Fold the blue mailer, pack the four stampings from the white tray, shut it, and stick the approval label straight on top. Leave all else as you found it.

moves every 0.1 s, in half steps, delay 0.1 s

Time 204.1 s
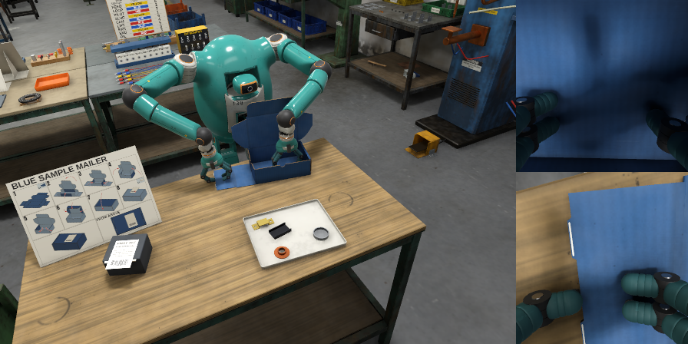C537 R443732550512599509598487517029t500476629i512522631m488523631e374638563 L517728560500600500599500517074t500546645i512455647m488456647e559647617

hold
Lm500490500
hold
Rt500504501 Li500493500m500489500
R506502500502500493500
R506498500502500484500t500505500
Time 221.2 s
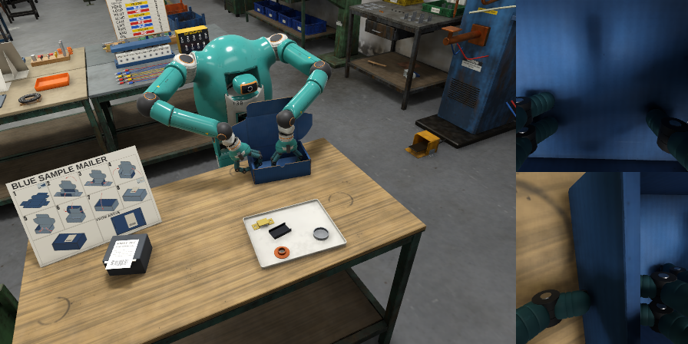C537 R480725557541590514589457517020t500483627i512520629m488520629e387645559 L516728559500600500599500517075t500546645i512453646m488455646e558647616

R490530497498500533500
R490526497495500538500 Li500494501
R492522495495502536500
R490520495496502527500i500496499m500495499 Li500495501
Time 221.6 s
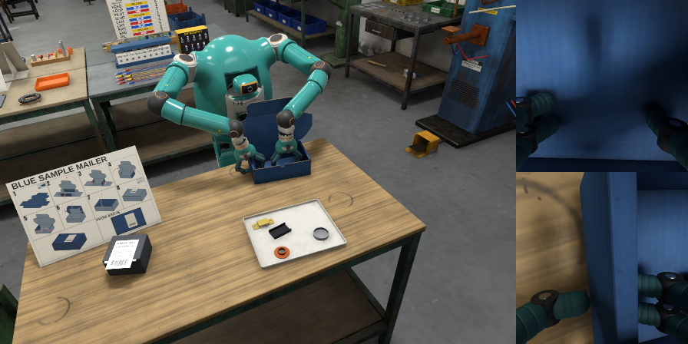C537 R480729557519598511596479518025t500482627i512524630m488525630e398643556 L516728559500600500599500517075t500546645i512453647m488455646e559647616

R490516495498500516500i500495499m500494499
R488514496499500509500i500494499m500493499
Ri500493499m500492499 Li500496501m500508501
hold
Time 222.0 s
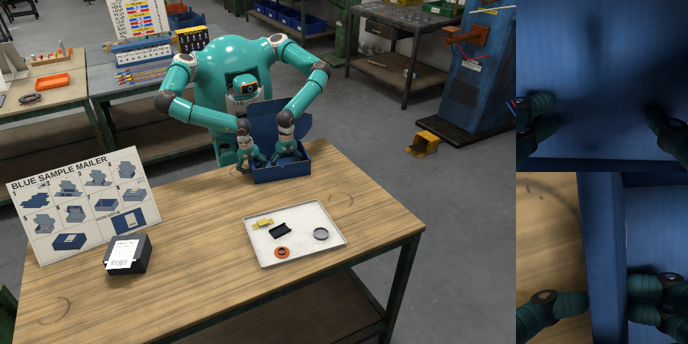C537 R480729557510599508598488518025t500482627i512524629m488524630e405642556 L516728559500600500599500517075t500546645i512453647m488455647e558647616

Ri500492500m500491499
Rt500500502i500499501m500498501 Li500497501
Rt500501502i500501501m500500501
hold
Rt500502501m500499500 Li500497501
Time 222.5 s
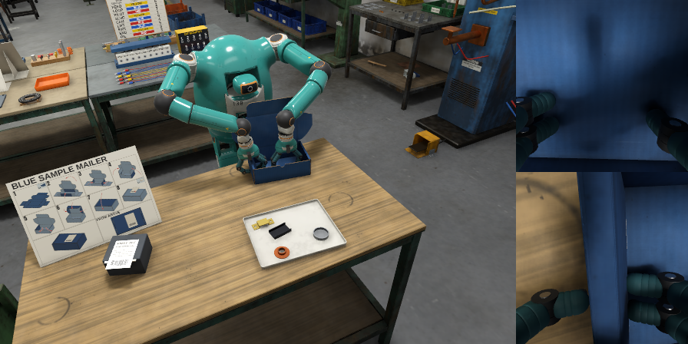C537 R480730557510599508598489518026t500482629i512525631m488526631e405642556 L516728559500600500599500517074t500546645i512454647m488456647e558647616

Rt500502500i500499500m500499500 Li500497501
Ri500499500m500499500 Lm500507501
Ri500499500 Li500498501
Ri500499500m500499500
Ri500499500 Lm500506501
Rt500498499i500497499m500497499
Rt500505496i500491497m500490497
Rt500512492i500485494m500484494 Li500499501
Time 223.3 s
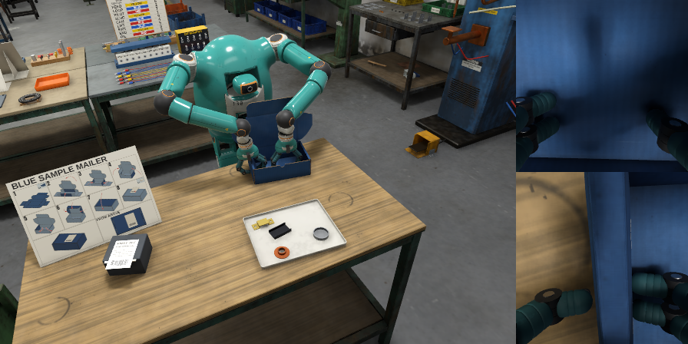C537 R479730557510599508598489518028t500484629i512528630m488529631e405642556 L516728559500600500599500517074t500546645i512454647m488456647e558647616

Rt500514491i500483493m500483493
hold
Rt500511493i500486495 Lm500505501
Rt500511494m500488496
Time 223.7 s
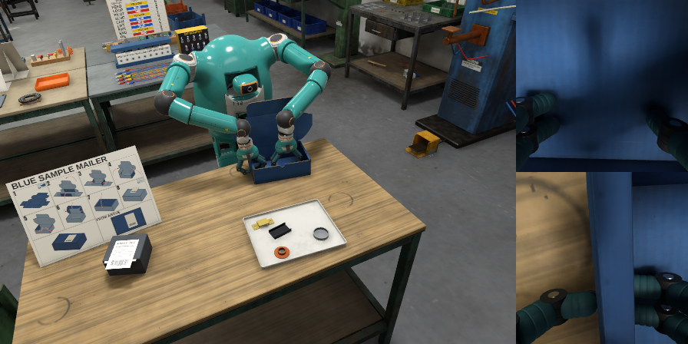C537 R479731557509599508598489518016t500489626i512521628m488522628e405643556 L516728559500600500599500517074t500546645i512454647m488456647e558647616

Ri500490497 Li500499501
Rt500511494i500490497m500490497
Rt500511493i500490497m500490497 Lm500504501
Rt500511493i500490497m500490497
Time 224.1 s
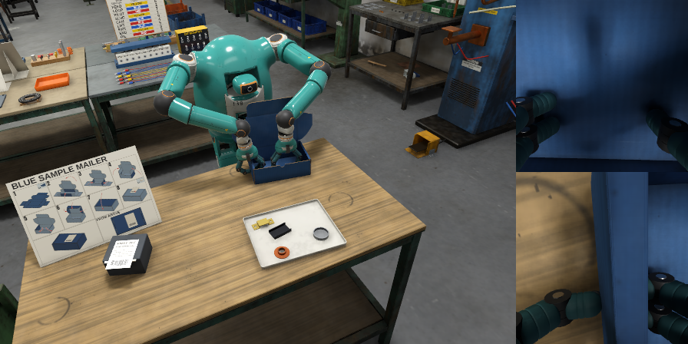C537 R478731557509599508598490518008t500492625i512517627m488517627e405643556 L516728559500600500599500517074t500546645i512454647m488456646e558647616

Rt500511493i500490497m500490497
Rt500511494i500490497 Li500500501m500503501
Rt500512493m500490496
Rt500510495i500491497m500491497
Rt500507497i500494498m500494499
